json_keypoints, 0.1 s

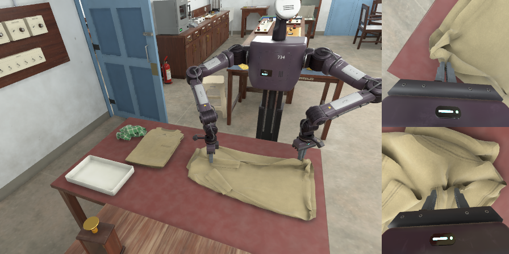R 492 -247 34, 0 0 -100, -93 -37 0, 44. L 365 226 77, 0 0 -100, 67 -74 0, 4. Base. Camera 1441 125 932, -74 -38 -55, -41 91 -7
{"right": {"points": [492.1, -246.7, 154.3, 522.2, -234.8, 34.4, 462.3, -258.4, 34.3]}, "left": {"points": [365.1, 225.1, 197.1, 373.0, 216.7, 77.1, 357.0, 234.4, 77.2]}, "base": [0.0, 0.0, 0.000]}

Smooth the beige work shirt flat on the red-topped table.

{"right": {"points": [490.9, -241.8, 168.6, 521.1, -230.4, 48.6, 460.8, -252.9, 48.6]}, "left": {"points": [364.7, 225.3, 197.3, 371.4, 218.3, 77.3, 358.0, 233.2, 77.3]}, "base": [0.0, -0.1, 0.000]}
